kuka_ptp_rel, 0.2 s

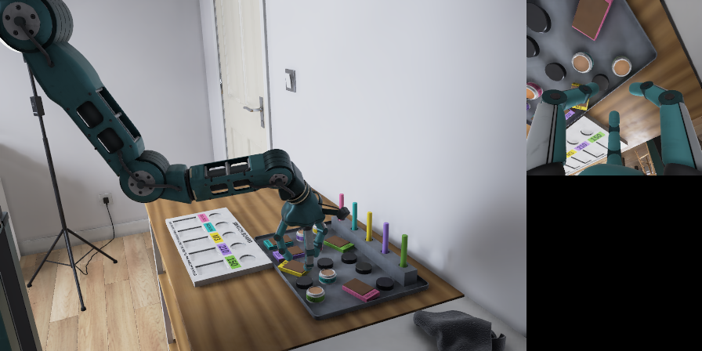R joints 17 21 76 25 -65 140, 548 -101 101, 0 0 -100, -95 -32 0, 53, tips 0 -35 152, 30 17 153, -30 17 153. Torso joints 806. Base. Camera 170 -941 618, 31 89 -32, 94 -34 -6

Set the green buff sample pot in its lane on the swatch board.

PTP_REL {A1 1.03, A2 1.31, A3 -0.71, A4 -3.25, A5 1.43, A6 5.39}
GRIP(54.4)
